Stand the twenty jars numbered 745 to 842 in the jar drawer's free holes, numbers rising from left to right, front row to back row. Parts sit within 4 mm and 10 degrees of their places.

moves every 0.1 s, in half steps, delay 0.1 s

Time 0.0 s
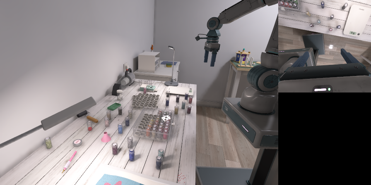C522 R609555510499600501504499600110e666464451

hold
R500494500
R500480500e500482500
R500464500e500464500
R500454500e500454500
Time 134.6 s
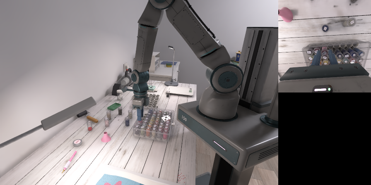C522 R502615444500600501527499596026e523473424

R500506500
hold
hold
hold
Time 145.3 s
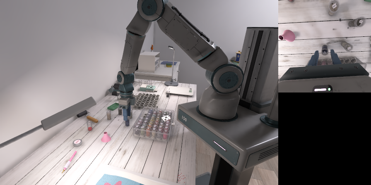C522 R484618451500600500526500596040e514482423

R500500500500500500483
hold
hold
hold
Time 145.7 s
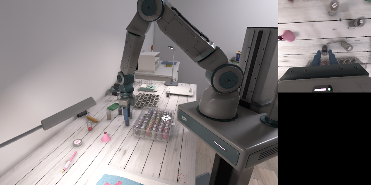C522 R484618451500600500526500596026e514482423

R500496500500500500496
R500480500
R502458500
R508430502
R520416504
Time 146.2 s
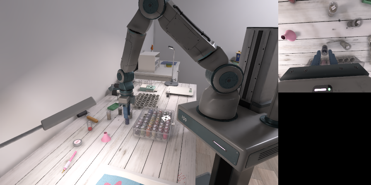C522 R484614451500600500527500596026e516479421

R550432512
R578460521
R584484525
R576498521
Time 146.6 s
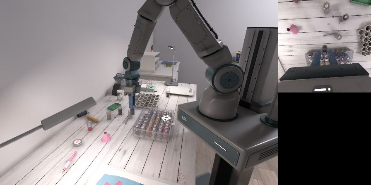C522 R493601454499600500526500596026e528469420

R554510512
R532514506
R512512504
R504508502
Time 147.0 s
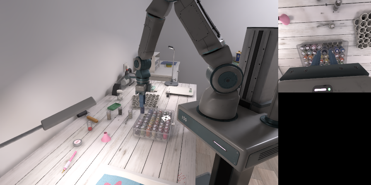C522 R505602457500600500527500596026e533466424

hold
hold
hold
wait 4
R500516500
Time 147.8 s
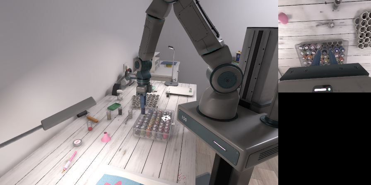C522 R506603457500600500526500596026e532467425

R500534500498500500500
R500548500
R498550500
R500542498500500502500
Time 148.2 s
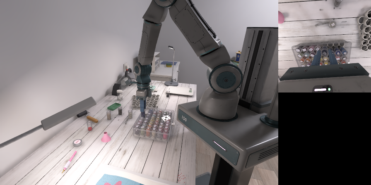C522 R506610457500600499526501596026e528470429

R500532500
R502520500
R500512500
hold
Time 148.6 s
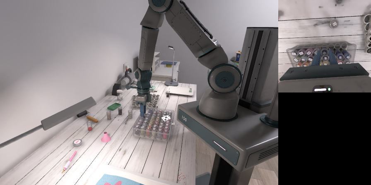C522 R506616457499600499527501596026e525475435

R500502500
hold
hold
R500500500500500500510
R500500500500500500505
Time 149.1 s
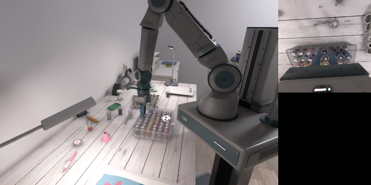C522 R506617457499600499527501596026e524475435

hold
hold
R500496500
R496478504
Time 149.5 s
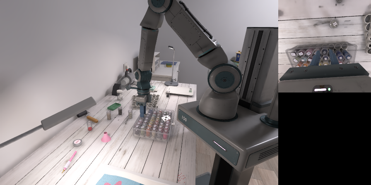C522 R505617457499600499527501596031e524475435

R486462510e506482466
R460466532
R434482551502500500509
R425496559
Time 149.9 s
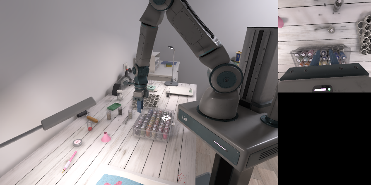C522 R500611462499600499526501596032e525473431

R434502551
R456508536
R476514522
R490514508
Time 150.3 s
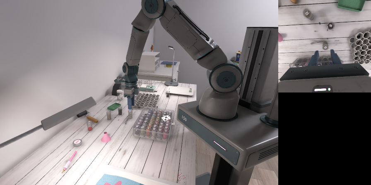C522 R488611471499600500527501596040e518479432

R496508502
R498504500
hold
hold
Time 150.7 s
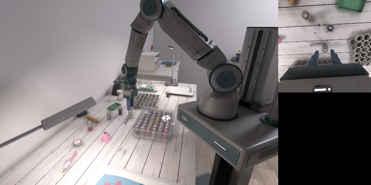C522 R487613472499600500527500596040e517481433

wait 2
R500510502
R500520502
R498524502
R498518502
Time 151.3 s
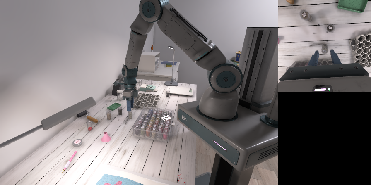C522 R487615472499600500527501596040e516483434

R500512500
R500508500
hold
hold
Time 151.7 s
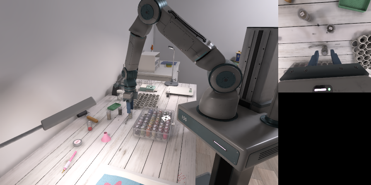C522 R487618472499600500527500596040e515485435

R500500500500500498483
hold
hold
hold
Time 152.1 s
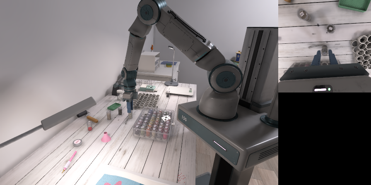C522 R487618472500600500527500596026e514485435

R502496500
R502480500500500500496
R502458498
R506430496
R518416492
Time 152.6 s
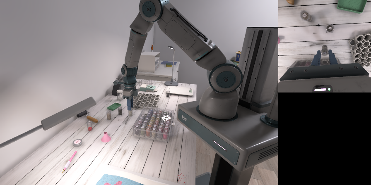C522 R487614472500600500527500596026e516482433

R546430482
R572460473
R580486469500500500500
R572498473
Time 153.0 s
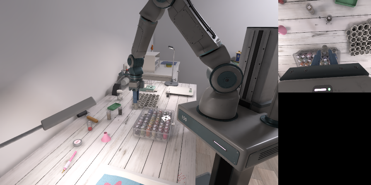C522 R498600468500600500527500596026e527471428

R550508480
R528512490
R512512496
R506508498
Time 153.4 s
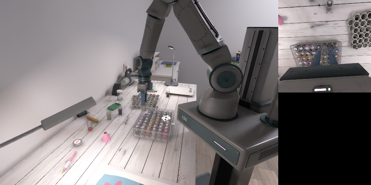C522 R507602464500600500527500596026e532467428

R502504500
hold
R498500500
hold
hold
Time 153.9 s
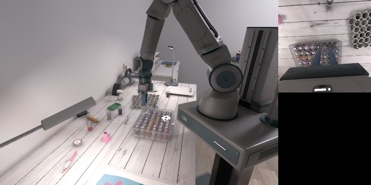C522 R508603464500600500527500596026e532467429

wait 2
R500516500
R500534500498500500500
R500548500
R500550500
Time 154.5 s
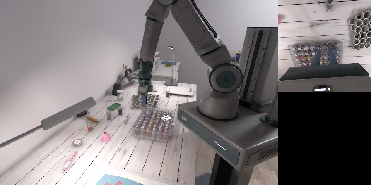C522 R508606464500600500527500596026e530469431

R500542500
R500530500
R500520500
R500512498
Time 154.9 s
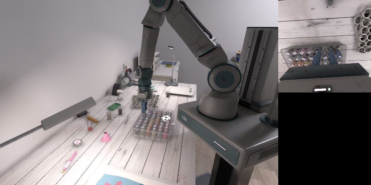C522 R507615464500600499527501596026e526475437

R500506500
hold
hold
hold
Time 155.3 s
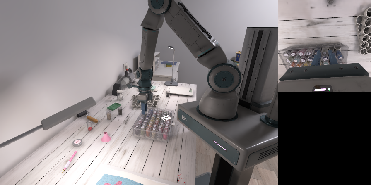C522 R507617464500600499527501596026e525476439

R500498500500500500510
R500500500500500500505
R500500500
hold
R498488502
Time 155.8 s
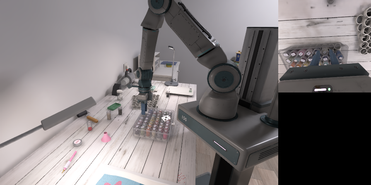C522 R507617464500600499527501596031e525476439

R494470502
R474464512e500488464
R444470528
R420482541500500500509
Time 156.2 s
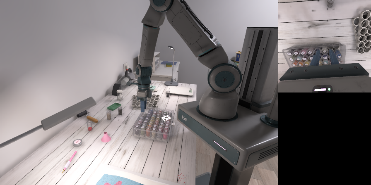C522 R505612465500600499527501596031e526474435

R412492547
R410500545502500500500
R408502545
R416504541
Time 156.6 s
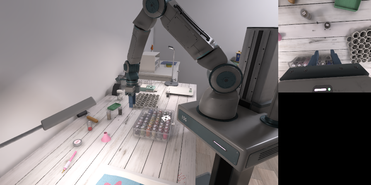C522 R488609474500600499527501596040e518480433

R430506537
R448512528
R468514516
R486514508
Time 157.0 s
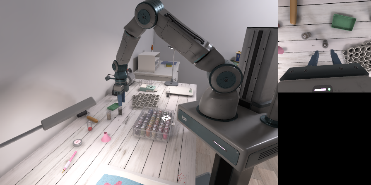C522 R473610481500600500527500596040e511489435

R496510504
hold
hold
hold
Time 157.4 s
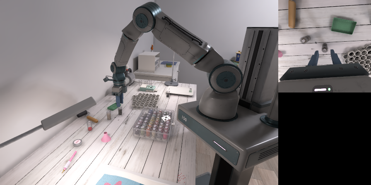C522 R470613483500600500527500596040e510491436

R500500500
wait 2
R500510500
R498520502
R498524502
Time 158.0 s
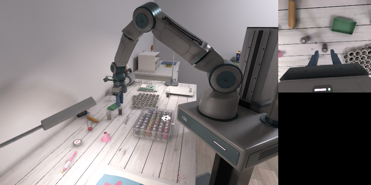C522 R470613483500600500527500596040e509492436

R498520500
R498512500
R500506500
R500504500
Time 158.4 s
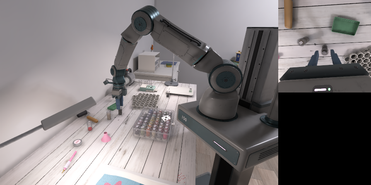C522 R470618483500600500527500596040e508494437

hold
hold
R500500500500500500483
hold
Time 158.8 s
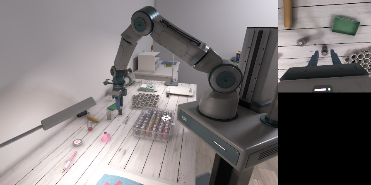C522 R470619483500600500527500596040e508495438

hold
hold
R502496500
R502476500500500500496
R504452498
